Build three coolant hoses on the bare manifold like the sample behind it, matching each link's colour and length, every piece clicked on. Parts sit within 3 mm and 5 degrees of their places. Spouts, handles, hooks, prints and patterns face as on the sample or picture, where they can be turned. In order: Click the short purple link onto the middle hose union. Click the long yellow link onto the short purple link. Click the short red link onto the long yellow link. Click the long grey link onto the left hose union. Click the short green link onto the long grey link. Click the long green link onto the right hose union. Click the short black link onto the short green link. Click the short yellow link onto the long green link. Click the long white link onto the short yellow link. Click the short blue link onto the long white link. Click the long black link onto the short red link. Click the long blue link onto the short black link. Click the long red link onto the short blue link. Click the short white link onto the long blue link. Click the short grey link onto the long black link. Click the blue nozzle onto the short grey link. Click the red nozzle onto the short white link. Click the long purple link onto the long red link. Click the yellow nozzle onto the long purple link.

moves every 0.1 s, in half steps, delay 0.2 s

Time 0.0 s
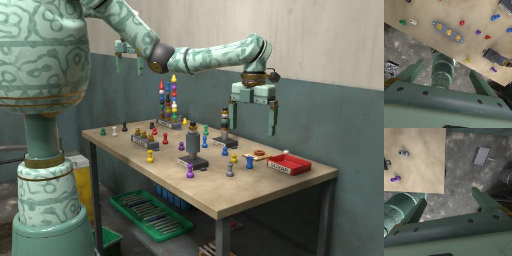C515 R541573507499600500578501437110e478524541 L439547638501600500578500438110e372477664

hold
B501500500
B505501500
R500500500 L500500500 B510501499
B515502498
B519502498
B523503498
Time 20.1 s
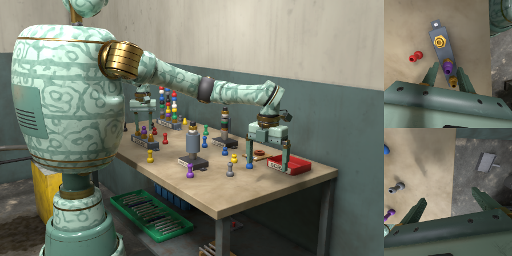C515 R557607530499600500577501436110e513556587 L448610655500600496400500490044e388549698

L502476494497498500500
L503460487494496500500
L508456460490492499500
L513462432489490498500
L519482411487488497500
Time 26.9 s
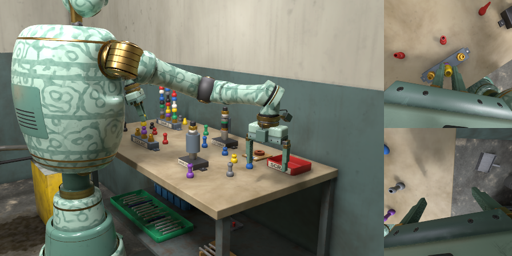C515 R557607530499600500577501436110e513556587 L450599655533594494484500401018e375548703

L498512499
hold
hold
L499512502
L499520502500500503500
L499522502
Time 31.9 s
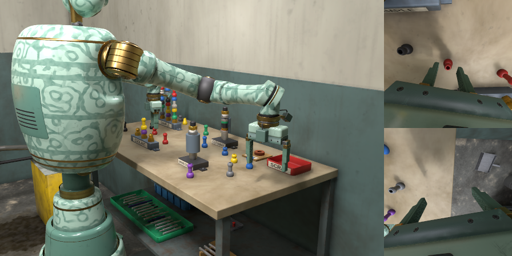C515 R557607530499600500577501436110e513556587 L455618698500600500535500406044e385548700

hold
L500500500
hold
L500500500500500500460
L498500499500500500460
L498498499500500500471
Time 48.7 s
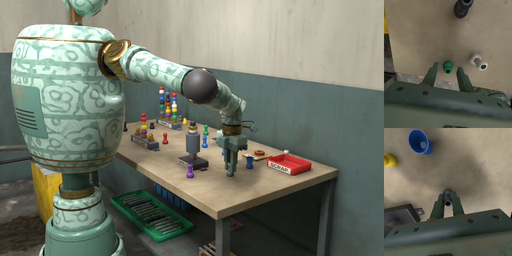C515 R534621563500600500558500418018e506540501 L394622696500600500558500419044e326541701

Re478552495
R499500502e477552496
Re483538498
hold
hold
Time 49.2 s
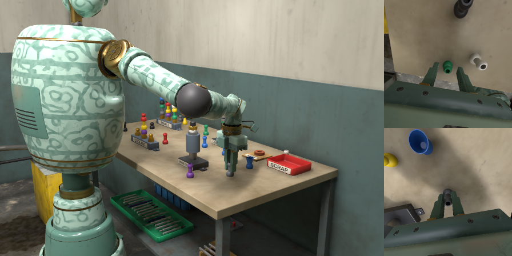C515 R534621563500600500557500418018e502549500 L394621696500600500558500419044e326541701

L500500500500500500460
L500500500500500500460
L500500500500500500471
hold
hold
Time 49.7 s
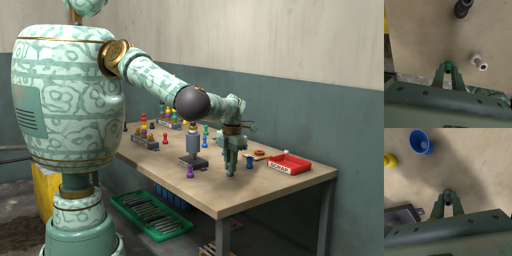C515 R534621563500600500558500418018e501551500 L394622696500600500558500419018e326541701

R498486506500496500500
R497468513500492500500
R494452534500490500500
R487448558500488500500
R488456563500488500500e550446540
R488468553500492500500e528496535
R489478549502494501500e511544530
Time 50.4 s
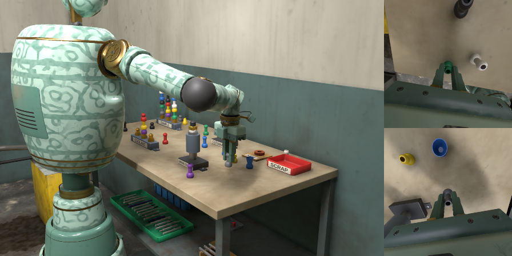C515 R532613570500600500563500422018e507543504 L394622696500600500558500419018e326541701

R488482548502492501500e507560535
R486480562500490500500
R482474582500488500500
R480472599500486500500
R479474604501486498500
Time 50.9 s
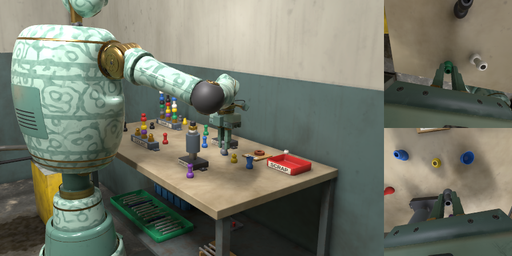C515 R529606584500600500569500427018e512551513 L394622696500600500558500419018e326541701

R476474601501486498500
R473474598501486498500
R469474597500486500500e510514601
R463476595502486501500e504508599
R456476591503486500500e503500595
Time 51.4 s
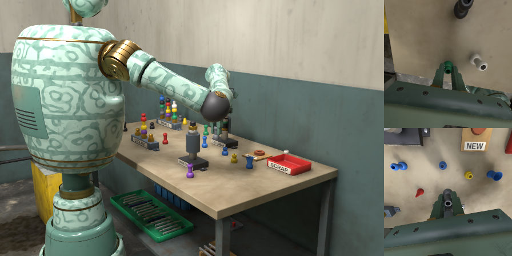C515 R523600609500600500577500436018e518561539 L394622696500600500558500419018e326541701

R450476586501486498500e500494592
R441474581501486498500e498486588
R435474576500486500500e498474582
R429474571502486501500
R425474565502486501500
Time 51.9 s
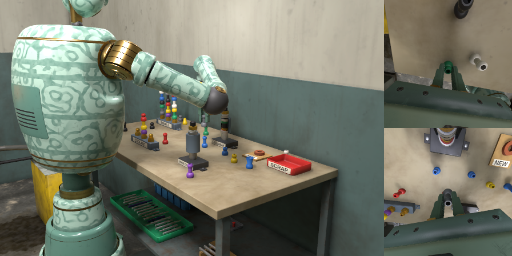C515 R511593633500600500585500447018e519560564 L394622696500600500558500419018e326541701

R418476559502488501500
R413476552500490500500e476482574
R410476546500492500500e471484570
R407478541e470480569
R406480535e468478565
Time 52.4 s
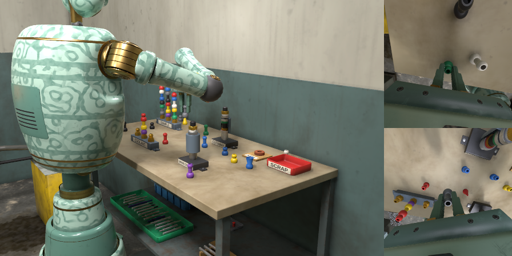C515 R491587650500600500590500457018e515553585 L394622696500600500558500419018e326541701

R403482533e461480564
R402484531e454484563
R400492533e449488562
R402504531503500500500e443496559
R406516532e436510553
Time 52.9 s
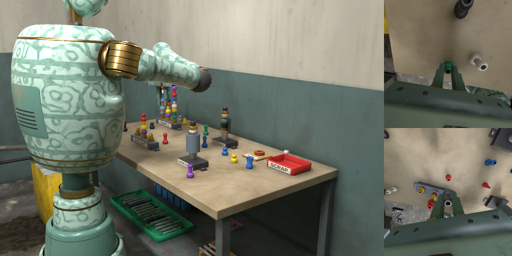C515 R466582660500600499591500458018e506548603 L394622696500600500558500419018e327541701

R416536528e433530540
R428556522e438548526
R453566515e452556509
R476562506e469554497
R492542501
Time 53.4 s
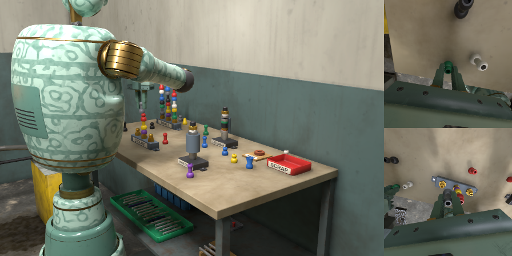C515 R443589667500600500591500458018e490552615 L394622696500600500558500419018e326541701

R498518499
hold
hold
R501500498
hold
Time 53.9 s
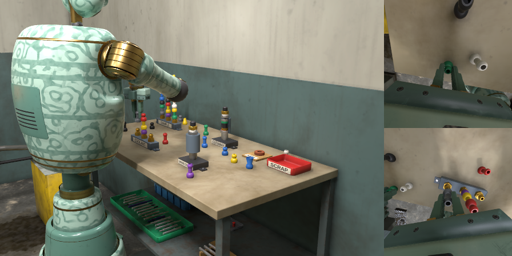C515 R440598669500600500591501458018e485560614 L394622696500600500558500419018e326541701

R501500498
R501500498
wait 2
R496520499498500499500
R494538498496500499500
R494540498
R496530499
R498524499
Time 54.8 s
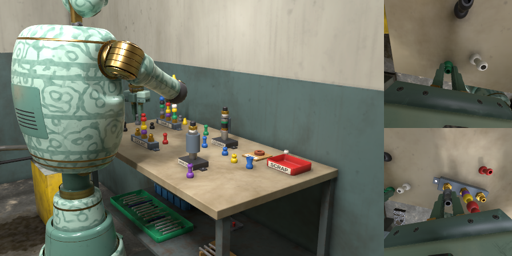C515 R440602668500600499591499458018e484562614 L394622696500600500558500419018e326541701

R500520500e489520491
R500512500
hold
hold
hold
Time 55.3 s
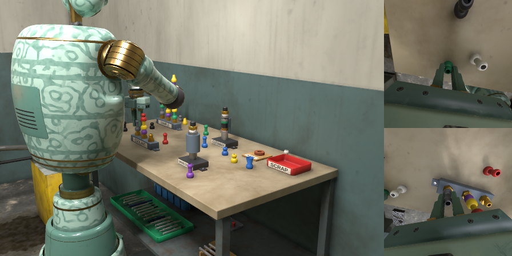C515 R439608668500600499591499458018e482566612 L394622696500600500558500419018e326541701

R503514497
R504520498
R504522498498500499500
hold
R503516497
R503508500
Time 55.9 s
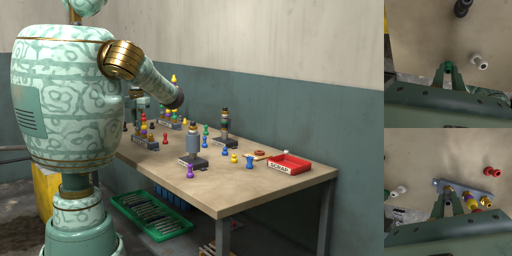C515 R439608668500600499591500459018e482566612 L394622696500600500558500419018e326541701

R501506498
hold
hold
R503506500498500499526
hold
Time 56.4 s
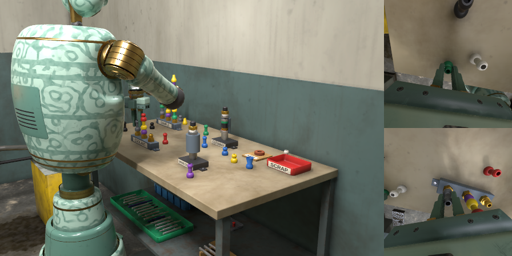C515 R439608668500600499591499459018e482566612 L394622696500600500558500419018e326541701

hold
hold
R498496499 L498496499
R502480501503500500500 L501484498
R507458504504500498500 L501468498
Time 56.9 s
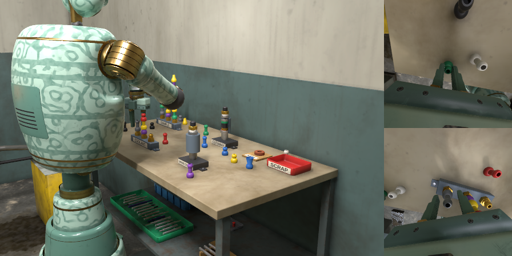C515 R440609668501600498591499459044e482567612 L394622696500600500558500419018e326541701

R522440514507500498500 L505454497
R537438527508500497500e521464510 L509446492
R558454542510500495500e515478505 L519442487
R572476554511500496500e506494500 L528442482
R581496559511500496500e500506497 L541446474
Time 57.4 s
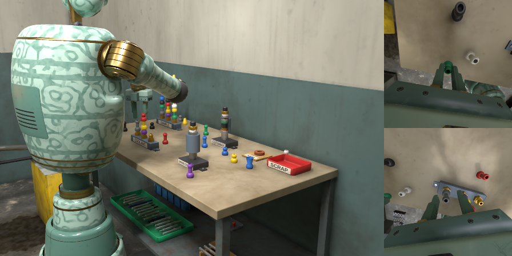C515 R444598671502600503591499459044e486560614 L395613696500600500558500419018e326538702

R582510558511500496500 L552456468
R583518553510500495500 L558466463
R587520549512500495500 L562474461
R591520541512500495500 L565478458
R595520534512500495500 L565480458
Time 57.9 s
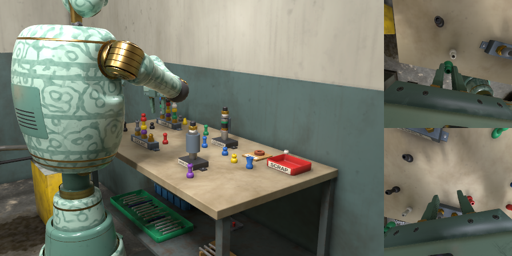C515 R464597686505599511591500458044e486560614 L406600689500600500558500419018e337534706

R597520528512500495500 L564480460
R600520522512500495500 L564480460
R602520514512500495500 L564480460
R601520508512500495500 L561480460
R600520504512500495500 L555482463
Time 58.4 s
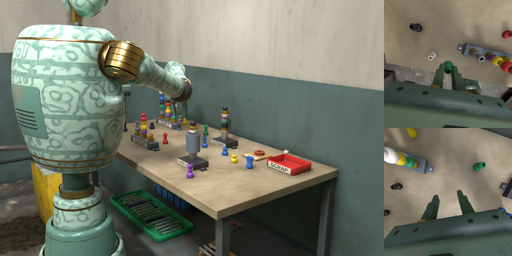C515 R489603694509598520591500458044e490559611 L422595678499600500558500419018e358531708

R594516504511500494500 L552484468
R580514503510500495500 L543486471
R561510503508500497500 L535488478
R536506502 L520492486
hold
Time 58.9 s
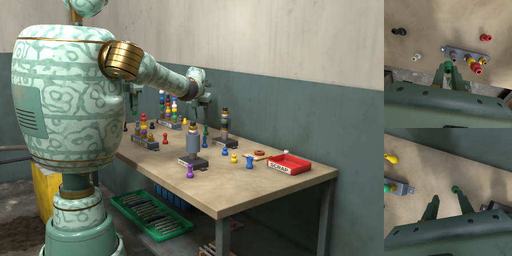C515 R513607696513595529591500459044e495558608 L437591669499600500558500419018e375527706

R500500500501500498500
L498500499501500498500
hold
hold
hold
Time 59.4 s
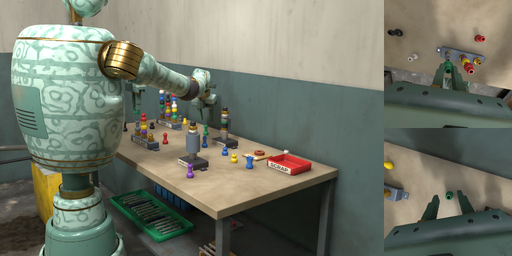C515 R518608696514594531591500459044e496557608 L439590668500600500558500419018e378527705

L499498502
R497498500
R496498502
hold
hold
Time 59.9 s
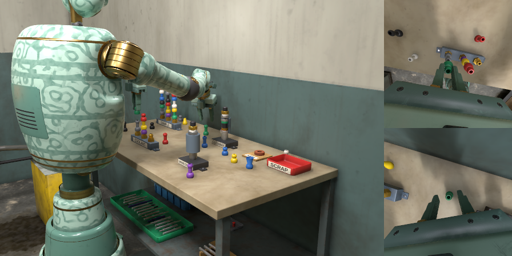C515 R517608696514594531591500459044e496557608 L439590668500600500558500419018e378527705

hold
R500518497 L498520499499500502500
R498540496 L498540499
R498552496 L498544499
R498546499 L500532500
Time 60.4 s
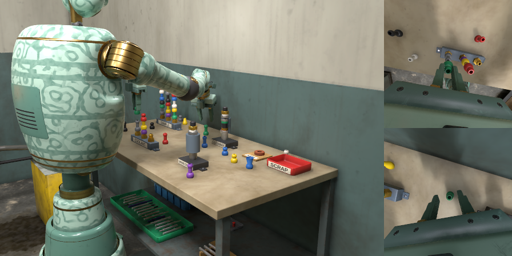C515 R517609696514594531591500459044e495558608 L439591668500600500558500419018e378527705

R500532497 L500524500
R498520499 L498520499
R500510500 L498512499
hold
hold
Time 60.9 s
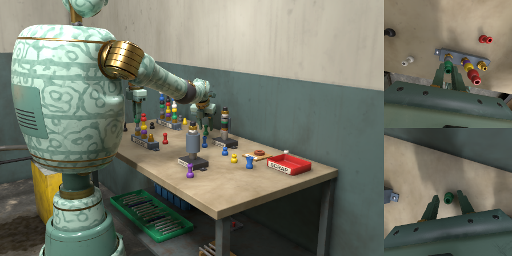C515 R517620696514594531591500459044e493561608 L439600668499600500558500419018e379533705

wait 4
R501498498
hold
hold
hold
L497514500499500502500
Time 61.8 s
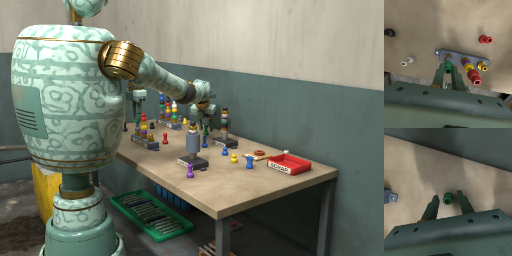C515 R517620695514594531591500459044e493561608 L439600668500600500558500419018e379533705

L497520500
L496520502
hold
L497514500
L497508500
L497506500
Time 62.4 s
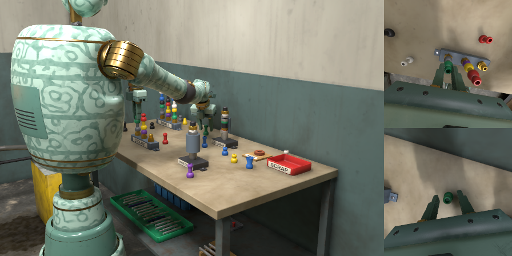C515 R517620695514594531591500459044e493561608 L439600668500600500558500418018e378534705

hold
hold
R500500500e506492500
Re514482499
Re517476499
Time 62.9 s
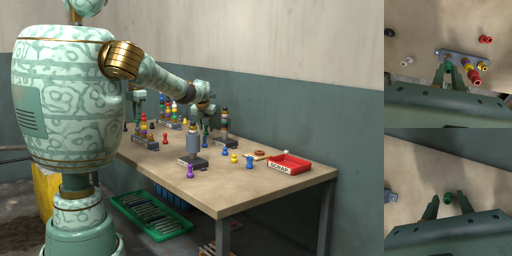C515 R517620695514594531591500459044e493561608 L439600668500600499558500418018e379534705

Re516474500
Re514472502
R501498498e513472503
Re512472505
Re509472505
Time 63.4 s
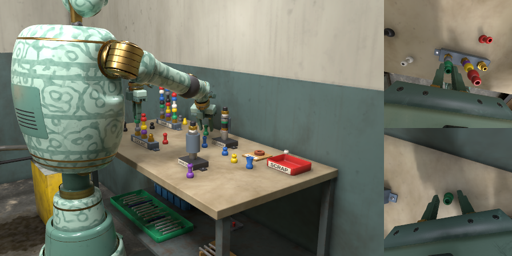C515 R517620696514594531591500459044e496555609 L439600668500600499558500419018e379534705

R500500500
hold
R500500500
hold
hold
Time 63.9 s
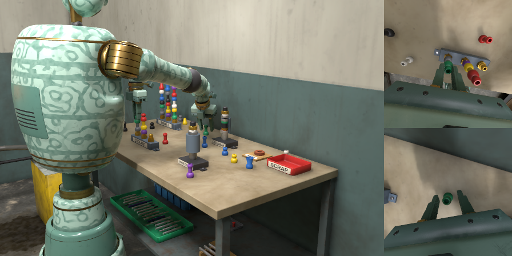C515 R517620696514594531591500459044e498550609 L439600668500600499558499419018e378534705

R500500500500502500460 L497506500502500501526
R500500500500502500460
R498500499500500500460
R498498499500500500491
R498498499500500500491 L500498500
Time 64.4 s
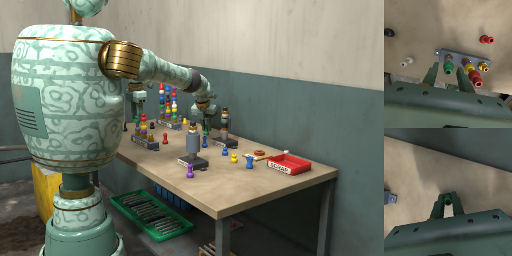C515 R517620696514594531591500458018e498550609 L439601668499600500558500418044e379534705

R495482496500496500491 L500486503
R491464492500492500500 L500470506
R476448479500488500500e546468468 L503462518
R456446462500486500500e556464456 L506464536
R438456446499484502500 L510480556
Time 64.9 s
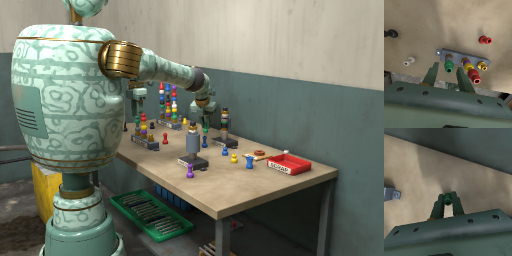C515 R516615695513594532592500462018e501549607 L439597669499600500558500418044e378532705

R427468437499482502500 L512500569
R423478433499482502500 L511516573
R421484432499482502500 L513524574
R420488431499482502500 L514526576
R418490429497482500500 L513526577
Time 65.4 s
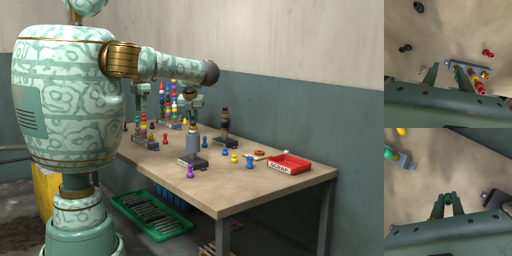C515 R499605680509594534597500476018e514542594 L442595685499600500558500418044e375531706

R417488431497482500500 L513526577
R418488432497482500500 L511528576501500498500
R420488434499482502500 L513526574
R418488432499482502500e507488492 L514526573
R421488432499482502500 L514524570
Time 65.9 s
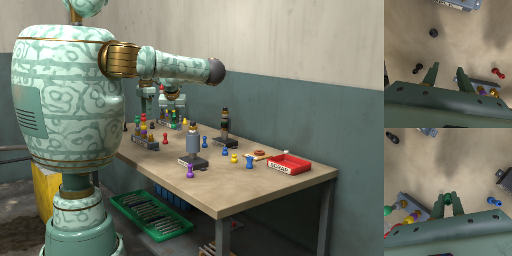C515 R478602663503594535600499491018e518540587 L446603705499600499558500419044e374536706

R421488435499482502500 L512522566
R432488444499484502500 L510520556
R446490456498486499500 L509516545
R468494473498490499500 L508510528501500498500
hold
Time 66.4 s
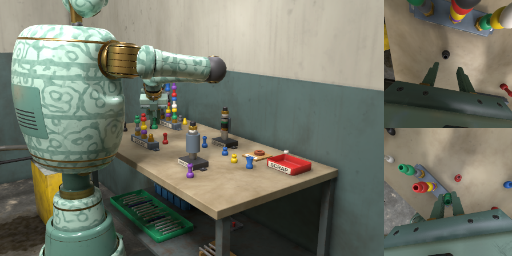C515 R459599647498594535600500506018e519538586 L449609722499600499558500419044e380541704

hold
hold
hold
hold
R499514502499500502500 L500518500
R497528503 L500538500
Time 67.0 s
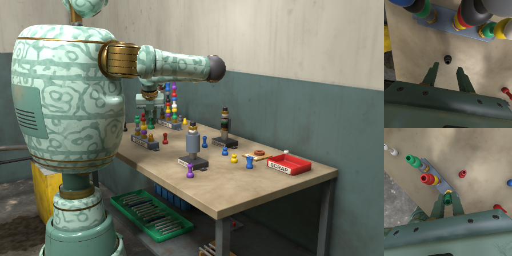C515 R457599645497594534600500510018e519537587 L449609724500600500558500419044e381542703

R497534503 L500548500
R499530502500500500500 L500544500
R498524499 L498534499
R500520497 L498522499
hold
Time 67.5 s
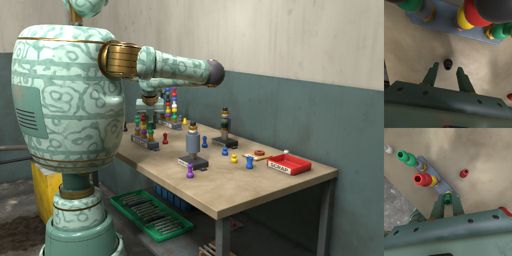C515 R456605646496594533600501510018e518542587 L450618725500600500558500419044e383547701

L500502500
hold
hold
R500512497497500500500
R501520498
hold
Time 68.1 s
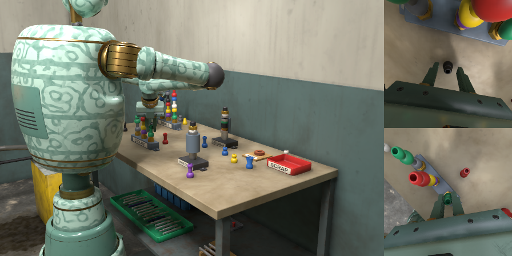C515 R456607646497594534600500510018e517543587 L449621724500600500558500418044e384549700

hold
R500512497
R500506497499500502500
hold
hold
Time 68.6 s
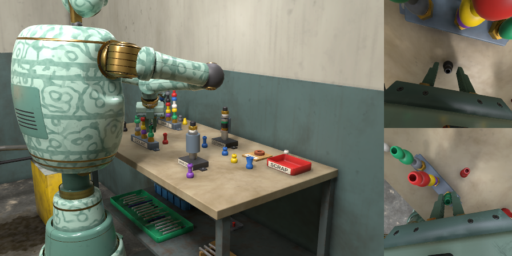C515 R456607646497594533600500510018e517544587 L449621724500600500558500419044e384549700

hold
hold
R501504498499500502526 L500500500500500500460
L501500498500500500460
L501498498500500500474
R498500499500500500500
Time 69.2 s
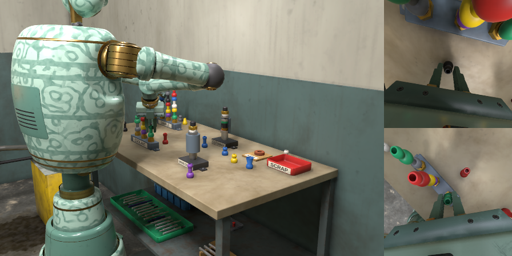C515 R457608646496594533600501509036e517544587 L449621725500600500558500419019e384549700

R498496499 L498496499
R500480497498500499500 L498484499
R503458497496500499500 L500470494
R511436494494500500500 L502458486
R520424489493500499500 L505452476
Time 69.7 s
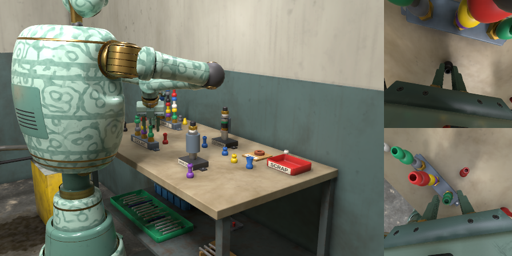C515 R457606645496595532600500509044e518543587 L450619724500600500558500419018e383548701

R542428476492500501500 L509450465
R561442466490500499500 L511452454
R575468456490500499500 L513458442
R581492451491500498500 L514464435
R583512450493500499500 L512468434
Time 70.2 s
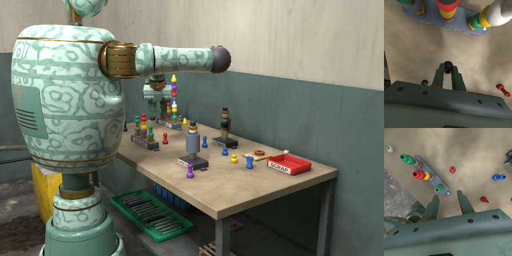C515 R467589640497597526600501510044e522529580 L452607716500600500558500419018e381542703

R583520450492500501500 L511468433
R581524451490500499500 L505468430500500500500
R583526453491500498500 L499470431
R583526453491500498500 L489470433
R581526451491500498500 L484468433
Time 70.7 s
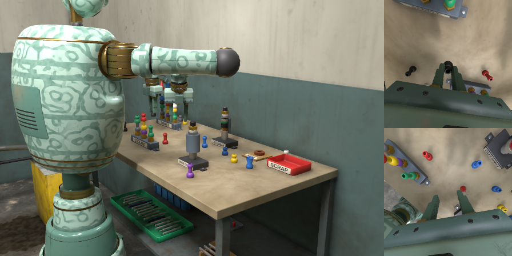C515 R489593627497598519599501510044e527529557 L454599698500600501558500419018e382537704

R581524451491500498500 L477468435
R581524451491502498500 L470470437
R583524453491502498500 L466472442
R583524453491500498500 L465472443
R581526451493500499500 L466474447
